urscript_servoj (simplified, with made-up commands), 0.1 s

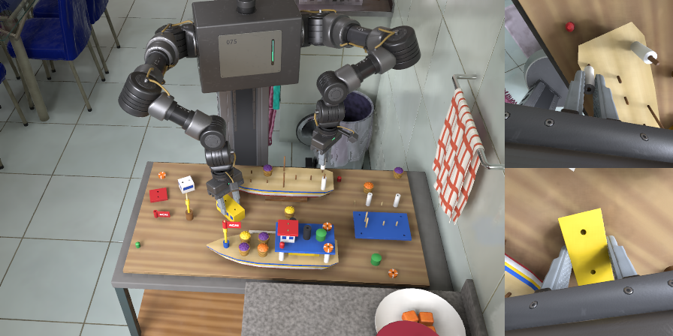R joints 102 20 -122 103 -53 -4 140, 548 -136 44, 18 11 -98, 52 -85 0, 45. L joints 110 27 -116 119 -67 8 40, 458 192 115, 0 -1 -100, 65 -76 0, 13. Torso joints 691. Base. Camera 1683 -233 1328, -71 11 -70, 16 99 -1
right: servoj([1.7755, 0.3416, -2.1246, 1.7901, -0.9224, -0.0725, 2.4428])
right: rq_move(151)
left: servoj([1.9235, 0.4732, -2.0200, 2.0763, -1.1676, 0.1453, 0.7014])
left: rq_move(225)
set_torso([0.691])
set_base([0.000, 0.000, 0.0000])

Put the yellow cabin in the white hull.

right: rq_move(174)
left: servoj([1.8889, 0.4701, -2.0305, 2.0672, -1.1577, 0.1082, 0.6936])
left: rq_move(255)
set_base([0.000, 0.000, -0.0002])
